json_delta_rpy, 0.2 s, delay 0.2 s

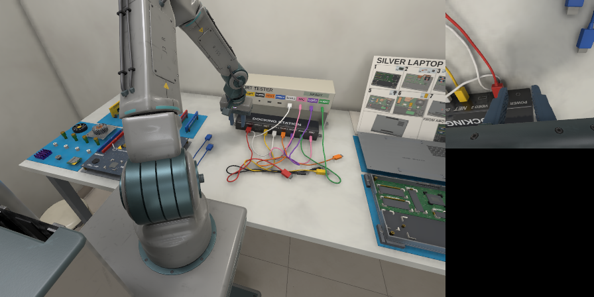R 574 -4 63, 26 0 -97, 1 100 1, 34. Base. Camera -144 -176 550, 73 24 -64, 29 -96 -3

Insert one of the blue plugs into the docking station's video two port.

{"arm": {"position": {"x": -18.9, "y": 35.7, "z": -6.5}, "rotation": {"roll": -0.2, "pitch": -0.1, "yaw": -0.9}}}
